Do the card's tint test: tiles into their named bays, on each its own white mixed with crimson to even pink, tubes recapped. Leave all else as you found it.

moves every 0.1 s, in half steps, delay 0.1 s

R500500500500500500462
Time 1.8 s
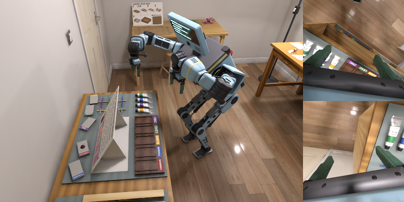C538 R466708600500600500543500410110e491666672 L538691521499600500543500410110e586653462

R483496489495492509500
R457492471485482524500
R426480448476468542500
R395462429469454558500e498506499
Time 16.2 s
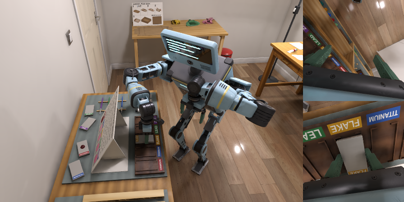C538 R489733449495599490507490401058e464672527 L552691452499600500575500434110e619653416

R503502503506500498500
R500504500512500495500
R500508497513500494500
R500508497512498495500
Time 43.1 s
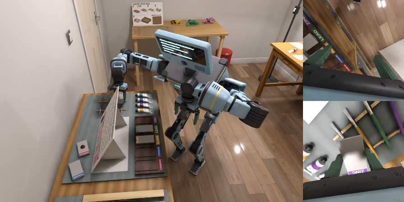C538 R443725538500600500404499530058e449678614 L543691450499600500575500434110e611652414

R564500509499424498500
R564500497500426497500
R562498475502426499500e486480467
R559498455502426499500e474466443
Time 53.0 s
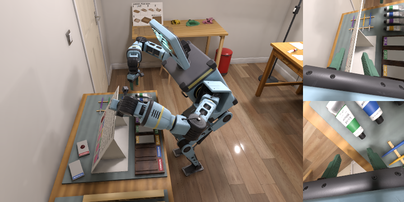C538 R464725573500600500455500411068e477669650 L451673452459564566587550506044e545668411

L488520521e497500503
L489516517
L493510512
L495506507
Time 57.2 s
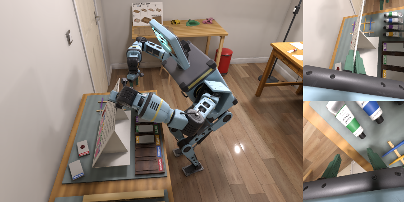C538 R464725573500600500455500411068e477669650 L452664457459563566587549506003e544663413

L596474493e576500467
L596476495e577502471
L596476495
L596476495
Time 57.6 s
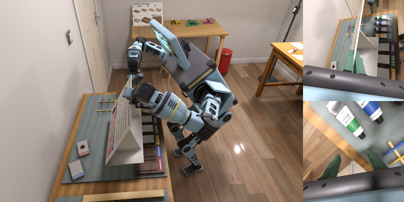C538 R464725573500600500455500411068e477669650 L474657456459563566586550506003e564663405

L596476493
L594476494
L574480496
L552486498
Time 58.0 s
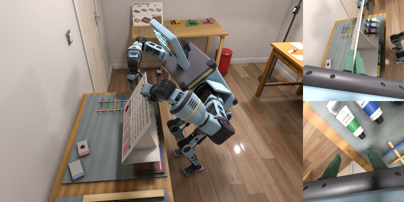C538 R464725573500600500455500411068e477669650 L492653455459563566586550506003e575665402

L526490499
L507496498
L500498500
hold
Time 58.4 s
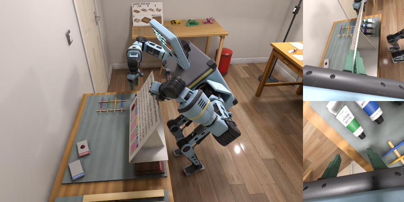C538 R464725573500600500455500411068e477669650 L499651454459563566586550506003e579666401

hold
B499504500
B498512500
B497520500
B496526501
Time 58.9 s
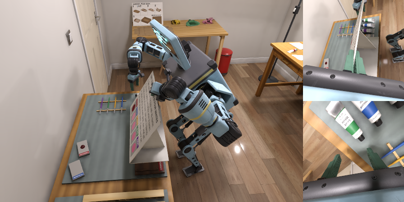C538 R466725570500600500455500411068e479669646 L501651451459563566586550506003e581666397

L501500496 B495530501
B494531500
B495529500
B496524500
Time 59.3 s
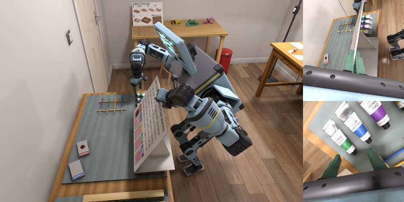C538 R473725557500600500455500411068e485669634 L508651438459563566586550506003e588666386

B497517500
B498509500
B500503503
B502500510
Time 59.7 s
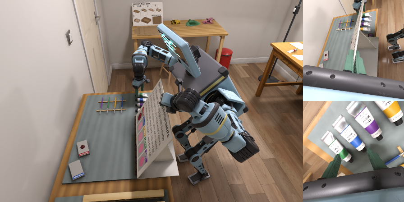C538 R475725553500600500455500411068e487669629 L511651434459563566586550506003e590666381

B505502519
B507504530
B509506540
B510508548
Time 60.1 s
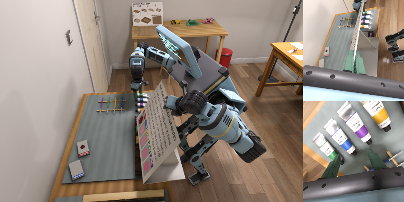C538 R472725543500600500461500408068e481669622 L515651426454563563586550512003e597666380

B512509556
B514510563
B515511569
B516512574
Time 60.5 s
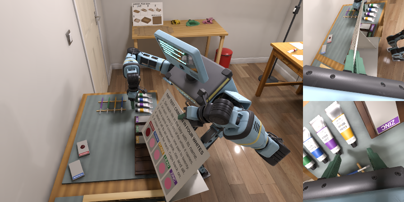C538 R468725515500600500478500402068e463669596 L531651408444563554582550527003e618666377

B517512577
B517513579
B517513580
B517512579
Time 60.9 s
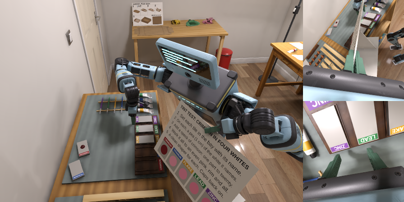C538 R470725477500600500502500400068e447669556 L557651389433563539574550546003e648666379

B516512577
B516512573
B515511568
B513509563
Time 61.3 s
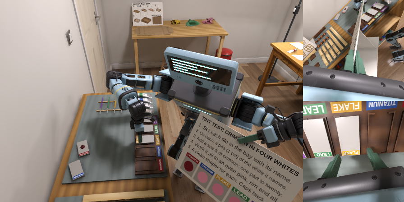C538 R481725442500600500524500403068e440669513 L586651376426563522561550561003e677666387

B512508556
B510507548
B509506538
B507504528
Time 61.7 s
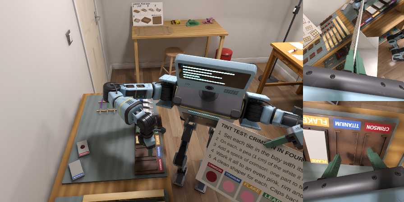C538 R493725420500600500540500408068e441669481 L607651371423563510550550571003e697666398

B504503518
B501501509
hold
hold
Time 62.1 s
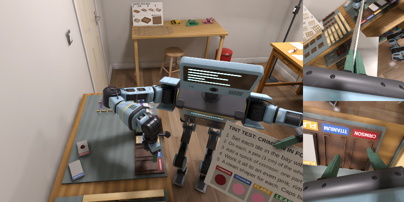C538 R497725414500600500544500410068e443669470 L614651371423563507547550573003e703666403

hold
hold
hold
hold
hold
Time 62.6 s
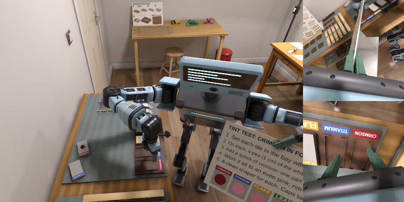C538 R497725414500600500544500410068e443669470 L613651371423563507547550573003e703666403

E487503
E461508
E427516
E396523
E375527
